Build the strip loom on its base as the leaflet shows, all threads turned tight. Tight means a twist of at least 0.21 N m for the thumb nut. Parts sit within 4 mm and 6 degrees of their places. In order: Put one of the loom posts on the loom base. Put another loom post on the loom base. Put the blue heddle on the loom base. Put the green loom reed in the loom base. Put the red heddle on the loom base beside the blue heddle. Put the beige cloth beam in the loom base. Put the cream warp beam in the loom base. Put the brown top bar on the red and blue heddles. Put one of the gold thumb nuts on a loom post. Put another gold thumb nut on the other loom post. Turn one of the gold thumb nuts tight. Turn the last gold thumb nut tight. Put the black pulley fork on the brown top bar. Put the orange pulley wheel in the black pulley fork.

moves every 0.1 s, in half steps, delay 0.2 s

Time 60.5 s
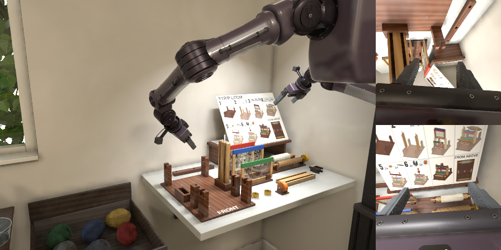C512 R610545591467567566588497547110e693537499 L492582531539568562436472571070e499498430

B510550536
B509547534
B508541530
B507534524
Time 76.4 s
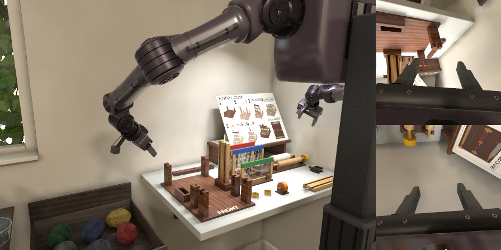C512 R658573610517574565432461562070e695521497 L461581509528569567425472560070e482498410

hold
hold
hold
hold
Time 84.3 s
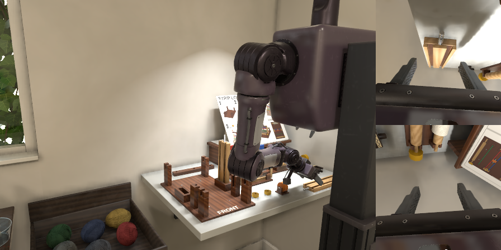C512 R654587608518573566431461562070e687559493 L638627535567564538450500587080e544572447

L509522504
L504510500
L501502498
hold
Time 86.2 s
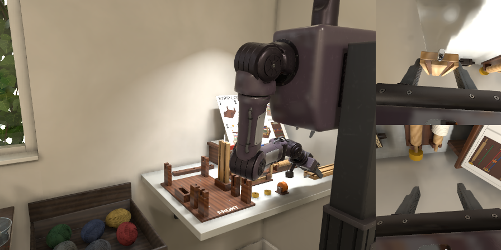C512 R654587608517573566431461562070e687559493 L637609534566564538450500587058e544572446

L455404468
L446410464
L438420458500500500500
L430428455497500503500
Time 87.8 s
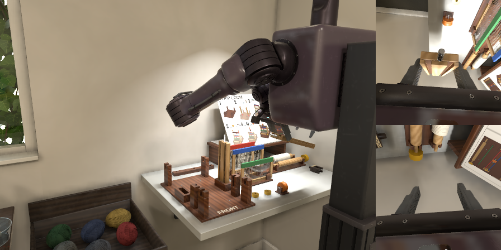C512 R654587608518573566431461562070e687559493 L587568509541588524450499587058e492528477

L401484477479498532500e468366499
L401484481481498533500e479376489
L402488484481500533500e490386487
L401490488481500533500e498396484
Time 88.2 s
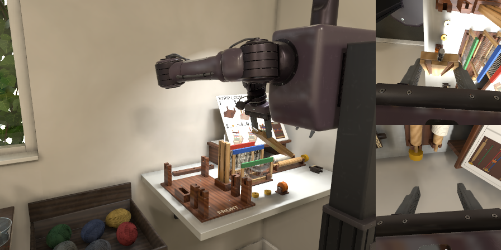C512 R654587608518573566431461562070e688558493 L566565504518598511450499587058e484499477

L401492492482498531500e509406484
L401494496482498531500e517414490
L400498498481500533500e525422498
L400500500481500533500e534430506
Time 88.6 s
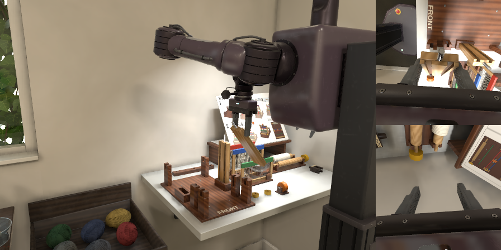C512 R654587608518573566431461562070e687559493 L544563503493600496450500587058e486477474

L399504502481500533500e545432513
L397508506484500532500e554434517
L394512508484500532500e562448527
L392520512482500531500e569466541
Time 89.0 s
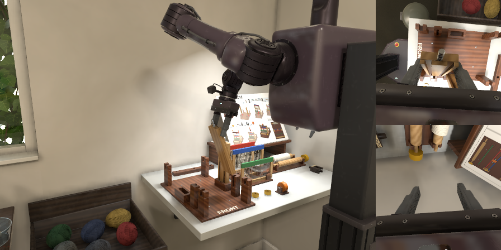C512 R654587608518573566431461562070e687559493 L521565504468593481450500587058e495462477

L400532514485500529500e558498551
L418544513487500525500e539532556
L442548508489502519500
L469538502495502511500
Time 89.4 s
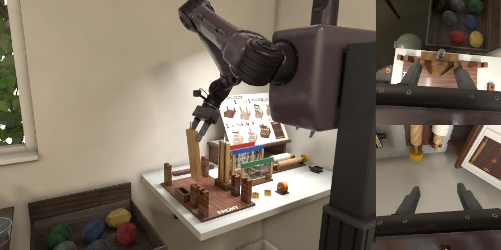C512 R654587608517573566431461562070e688559493 L500572507449581470450500586058e507461487

L491524496498500504500
L500516496
L503510497
L503506497
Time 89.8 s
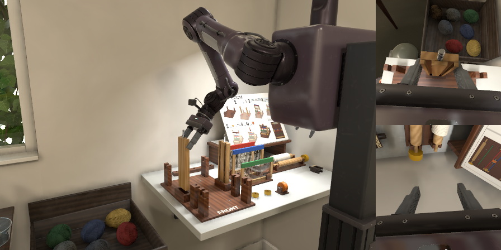C512 R654587608518573566431461562070e688559493 L495579508445577468450500587058e509467492

hold
L499498497
hold
L499500497
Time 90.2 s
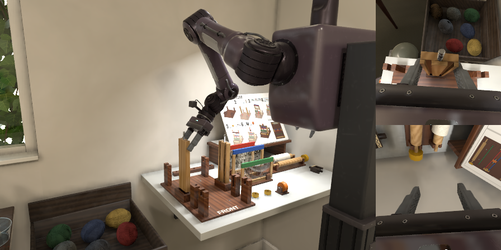C512 R654588608518573566431461562070e688559493 L496579508445577468450500587058e509468492

L496506498501502503500
L496510498
L499510497
L499508497
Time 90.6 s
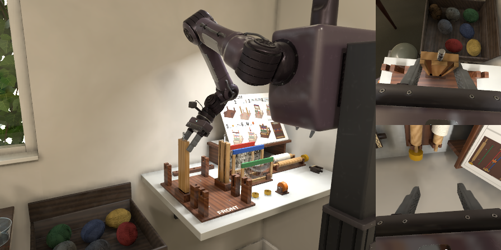C512 R654587608518573566431461562070e688559493 L495580508444577469451499587058e509469493

hold
hold
hold
L501518498
L501538498
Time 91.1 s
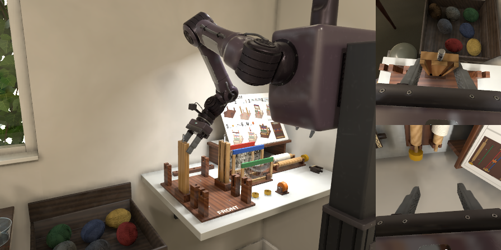C512 R654587608518573566431461562070e688559493 L495582508444577469451499587058e509470493

L499534497
L499520497
hold
hold
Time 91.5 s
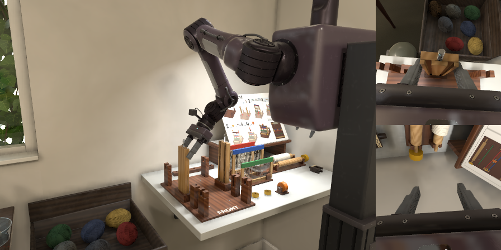C512 R654588608518573566431461562070e688559493 L495588508444576469451499587058e510475496

hold
L499500497500500500500
R499498497500500500464 L499502497500500500512
hold
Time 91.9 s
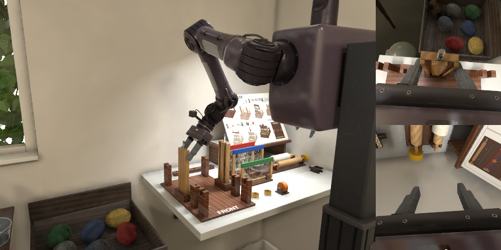C512 R654587608517573566431461562070e688559493 L495589508443576469451499587058e510475496

hold
hold
hold
hold
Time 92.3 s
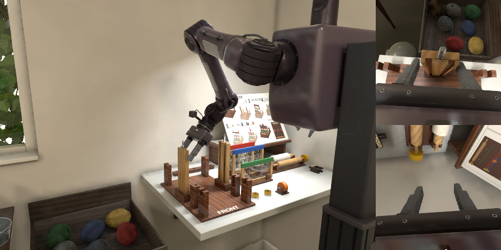C512 R654587608517573566431461562043e687559493 L495589508443576469451499587070e510476496

R496496498501498498500 L501494498
R469494506502482494500 L510476502
R438490512503464488500 L518456508e515468496
R414484517505450483500 L521440511
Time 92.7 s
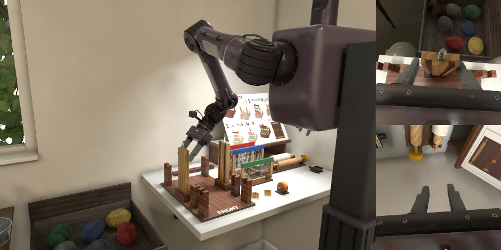C512 R652587608515573567427462557034e688558494 L496587509443576469451499587070e510474495

R398480519507442479500e511480559 L522430510503502499500e522442484
R389478515508438477500e510476568 L524416506507506499500e526422470
R389474511510436476500e506474566 L523404501512508498500e520414454
R389472504516434474500e503472563 L524400489514508497500e523408438
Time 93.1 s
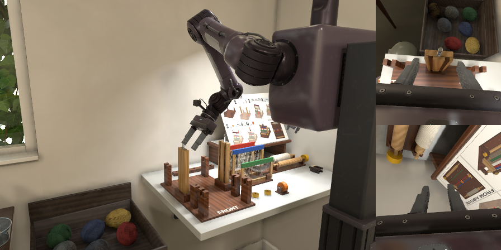C512 R633584613499569572407472526034e691553506 L500574511443577471452498588070e515460491

R388472497518434473500e500472561 L522412475514508497500e514418428
R390472492521434472500 L503458453514510497500e483452434
R391472490523436471500 L481510439517512496500e453486447
R393472486526436470500 L457548449517512496500e433518469
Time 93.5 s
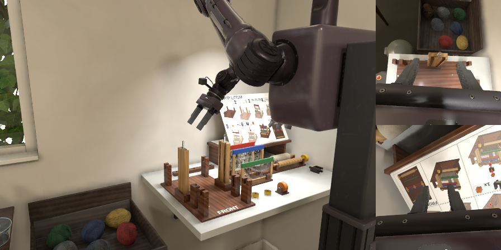C512 R609579614476563574403492475034e692547520 L506554508443580484459488590070e515443475

R398472480526436470500 L441570466517512496500e428540484
R405474474528438471500 L433578480519512497500e413562480
R411476470532438472500 L432576490519512497500e383594454
R415478465534438471500 L426572499519512497500e371618420
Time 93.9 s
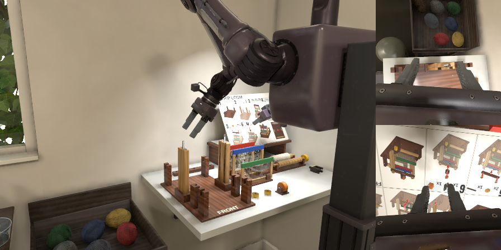C512 R586573610455557569428522434034e688543529 L495566499444583500467478592070e499451469

R417478460537440470500 L420568503519512497500e389620389
R423480456538442473500 L416564507518512499500e420610374
R430486455540442474500 L416560514518512499500e448600373
R438488456542440474500 L415556520516510498500e472586379
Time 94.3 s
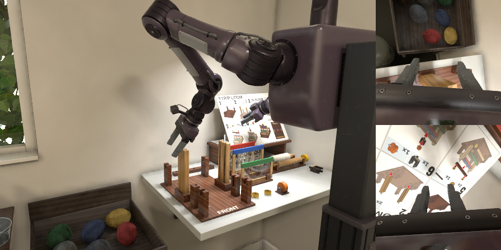C512 R565568602436552556478558421034e683542536 L476584500447583518475464590070e475476446

R446492455542440474500 L411552525516510498500e487576399
R453496453543442475500 L408548530515510500500e497562431
R458498451545442476500 L412544532513510499500e501550461
R462502451547442477500 L424534530512508498500e501540483
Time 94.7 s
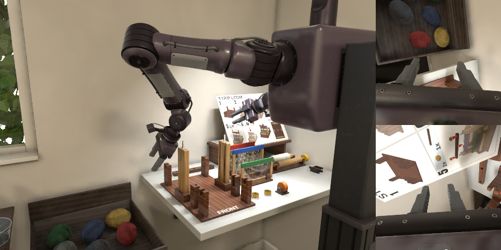C512 R553567593425550542519578441034e678540541 L460595504450581529480456587070e471493425

R469504452546442479500 L441524525509506500500e498528499
R479508454546442480500 L469510515e498514506
R487512455547442481500 L492500509
R493514456547442483500 L503496503502502501500
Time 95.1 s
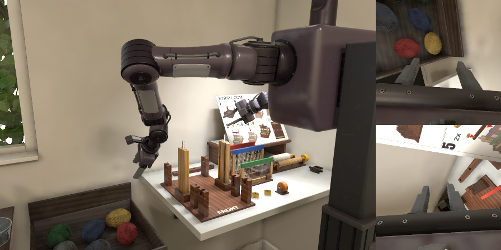C512 R544568582418552525550585487034e675536545 L444603509452580537483450585070e471499422

R498516455547442483500
R504518460548440486500
R511522464548440486500
R518524469547440488500
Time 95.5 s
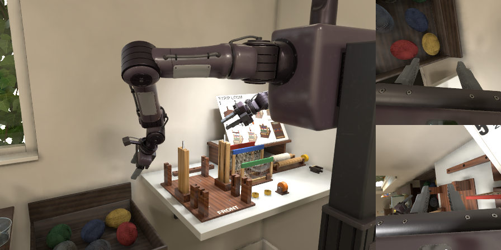C512 R542571572418557508555573541034e672532549 L444603509452579538484450585070e471499422

R523524471544438489500
R533524475543438490500
R538524477543436492500
R547524481542434494500
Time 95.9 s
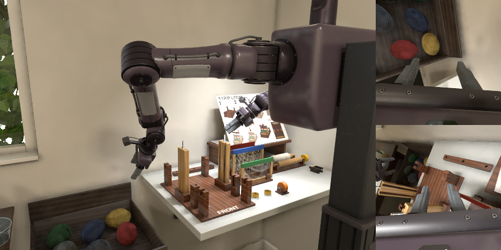C512 R546577566424565492530546584034e672528552 L444603510452579538484450585070e471499422

R554522486538434497500
R559520491536434498500
R561516494535436500500
R554512497526448500500
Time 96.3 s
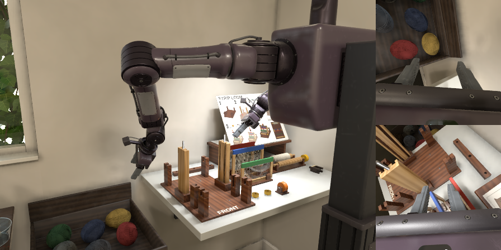C512 R557583562435572477484516597034e673522554 L444603510452579538484450585070e471499422

R538510497517464501500
R519514497508482501500 L501498498
R502514496
R497510497
